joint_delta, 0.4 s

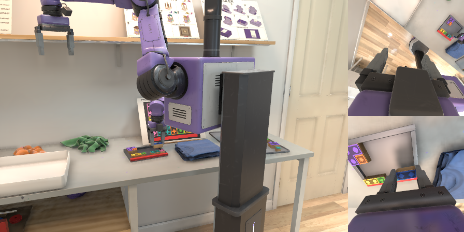R joints 80 30 74 96 54 83 65, 467 -85 64, 0 0 -100, -33 -94 0, 50. L joints 159 -16 -48 83 63 -114 -6, 443 409 539, 0 0 -100, 0 -100 0, 94. Torso joints 830. Base. Camera -539 753 526, 70 -67 -23, -69 -72 0

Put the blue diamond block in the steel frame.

R495497499494498495502493 B500500500
